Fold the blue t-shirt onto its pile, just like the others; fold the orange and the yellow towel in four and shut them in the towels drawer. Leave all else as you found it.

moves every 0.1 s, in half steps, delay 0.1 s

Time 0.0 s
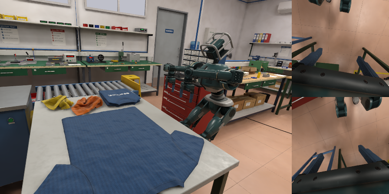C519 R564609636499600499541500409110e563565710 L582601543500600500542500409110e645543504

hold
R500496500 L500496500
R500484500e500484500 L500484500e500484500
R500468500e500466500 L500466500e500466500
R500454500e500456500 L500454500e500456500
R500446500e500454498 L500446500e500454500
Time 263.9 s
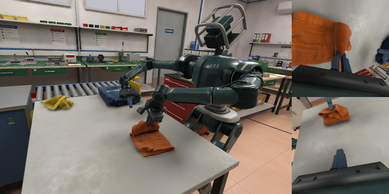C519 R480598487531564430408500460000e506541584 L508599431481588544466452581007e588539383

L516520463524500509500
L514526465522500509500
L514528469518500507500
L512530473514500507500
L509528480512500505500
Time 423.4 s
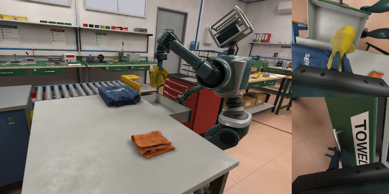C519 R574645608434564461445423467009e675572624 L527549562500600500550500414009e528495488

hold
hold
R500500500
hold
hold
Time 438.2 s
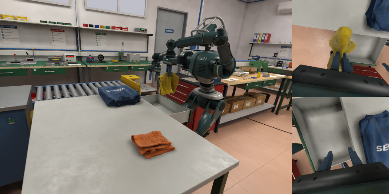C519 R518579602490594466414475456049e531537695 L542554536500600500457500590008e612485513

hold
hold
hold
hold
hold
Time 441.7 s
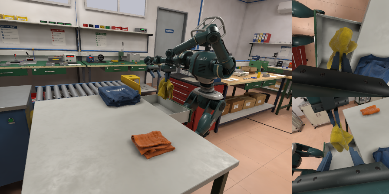C519 R527567587542554427414499450055e532545696 L543570559498600504412500452008e605482528

hold
hold
hold
hold
hold
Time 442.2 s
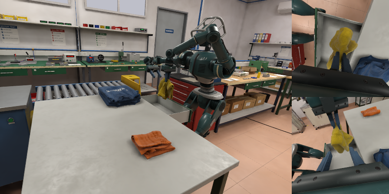C519 R528567586543553427414500449055e532546696 L544571559498600504414500449008e605481529

hold
hold
hold
hold
hold
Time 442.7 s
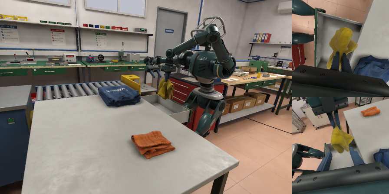C519 R528567586543553427414500449055e532546696 L544571559497600504414500449008e605481529

hold
hold
hold
hold
hold
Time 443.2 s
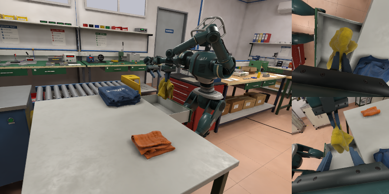C519 R528567586543553427414500449055e532546696 L544571559498600504414500449008e605481529

hold
hold
R504500494500500500503e498510498 Le504510498
R513500489500500500508
R519500479
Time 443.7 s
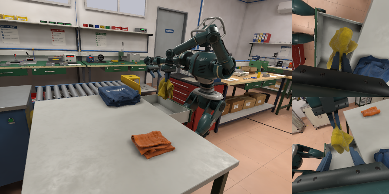C519 R528567586543553427414500449061e532546696 L544571559497600504414500449008e605482528

R523498475500500502503
R526502471 L500502500
R520504471
R518508471
R518514473
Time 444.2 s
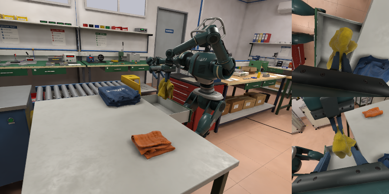C519 R534568579543553427414499449066e529548692 L544571559497600504414500449008e606482528

R518520473
R516524473
R513520479
R509516486
R504510494
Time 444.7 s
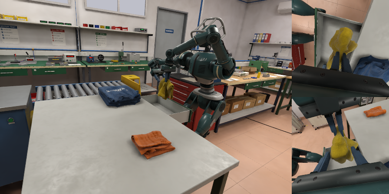C519 R538572572543553427414500449066e527550686 L544571559498600504414500449008e606482528

hold
R500500500
hold
R500500500500500500460
R500500500500500500460
R500500500500500500460
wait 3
R500500500500500500460
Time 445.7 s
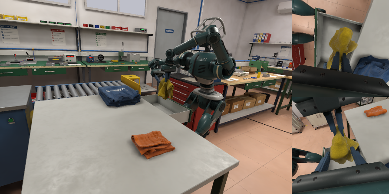C519 R538573571543553427414500449057e527551686 L544571559498600504414500449008e606482528

R500500500500500500460
R500500500500500500490
R500500500500500500490
R500500500500500500490
R500500500500500500490
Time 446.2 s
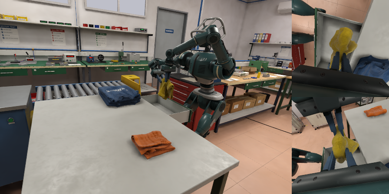C519 R538573571543553427414500449029e527551686 L544571559498600504414500449008e606482528

R500500500500500500490
R500500500500500500490
R500500500500500500493
R500500500500500500494
R500500500500500500494
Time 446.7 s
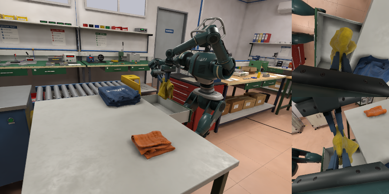C519 R538573571543553427414500449012e527551686 L544571559497600504414500449008e606482528

R500500500500500498494
R500500502500500498495
hold
R502500500500498500500
hold
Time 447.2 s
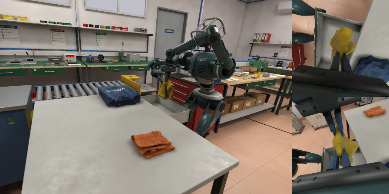C519 R538573571542553426413500450011e527551686 L544571559497600504414500449008e606482528

R500500500
hold
hold
hold
hold
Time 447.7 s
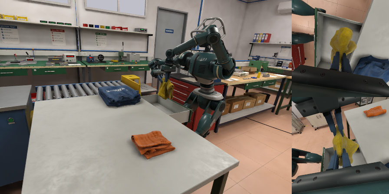C519 R538573571543553427414500450011e527551686 L544571559498600504414500449008e606482528

hold
hold
hold
L500500500500498500509
hold
L500500500500500500512
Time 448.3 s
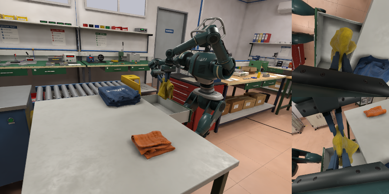C519 R538573571543553427414500450011e527551686 L544571559497600504414500449010e606482528

L500498500
L500496500502500500518
L500496498502500502500
L504494494504500502522
L509486488508500504500
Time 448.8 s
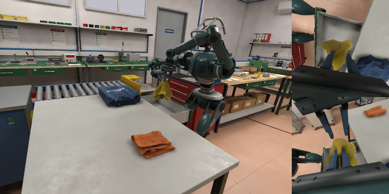C519 R538573571543553427414500450011e527551686 L544570559497600505414500449042e606482528

L513482481512500507515
L515488475514500509500
L520496467517500511500
L526502457523500513500
L531508450527500516500
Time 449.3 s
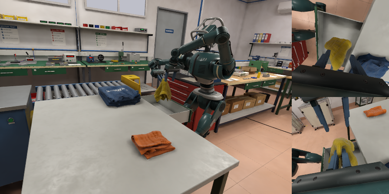C519 R538573572543553427414500450011e527551686 L548567552489598518414500449062e615482517

L533514448527500516500e572556398
L531518450527500516500e574580394
L527524455527500516500e571590408
L520526467525500515500e560588429
L513526479521500511500e545572452
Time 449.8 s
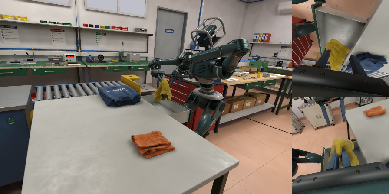C519 R538573571543553427414500450011e527551686 L556572539475587542414500449062e634498491

L507522488514500507500e526546473
L502512496506500504500
hold
hold
hold
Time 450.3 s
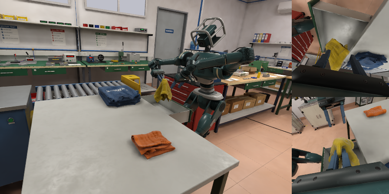C519 R538573571543553427414500450011e527551686 L557576537470582549414500449062e640509484

hold
hold
hold
hold
hold
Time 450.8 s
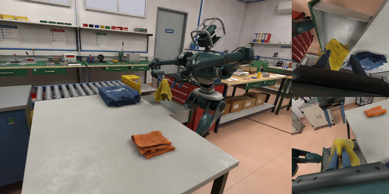C519 R538573571543553427414500450011e527551686 L557576537471582549414500449062e640509484

hold
hold
hold
hold
hold
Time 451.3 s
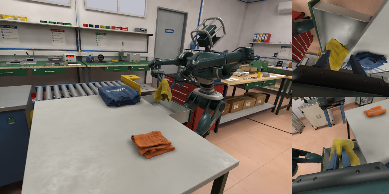C519 R538573571543553427414500450011e527551686 L557576537471582549414500449062e640509484

hold
hold
hold
hold
hold
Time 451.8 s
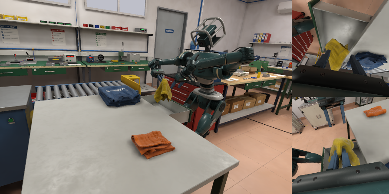C519 R538573571543553427414500450011e527551686 L557576537471582549414500449062e640509484

hold
hold
hold
hold
hold
hold
